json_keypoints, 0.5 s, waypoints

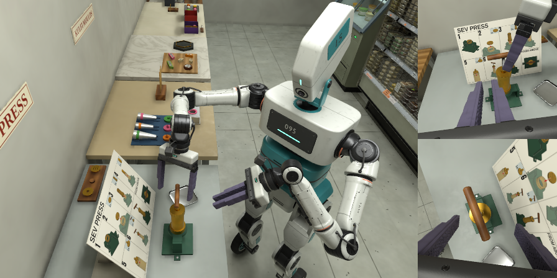R 557 -160 257, 23 14 -96, 35 -94 -5, 110. L 508 2 310, 61 -55 -57, -67 -74 0, 17. Base. Camera 999 428 1103, -55 -54 -63, -73 68 5
{"right": {"points": [529.9, -177.1, 372.4, 534.7, -99.5, 260.2, 580.1, -221.1, 253.4]}, "left": {"points": [435.7, 67.9, 378.8, 495.8, -12.3, 310.1, 521.0, 15.3, 310.2]}, "base": [0.0, 0.0, 0.000]}

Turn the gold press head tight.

{"right": {"points": [478.4, -239.5, 402.5, 504.0, -146.9, 305.5, 565.7, -261.2, 299.9]}, "left": {"points": [435.3, 67.7, 378.9, 495.5, -12.3, 310.1, 520.7, 15.3, 310.2]}, "base": [-0.1, 0.0, 0.000]}
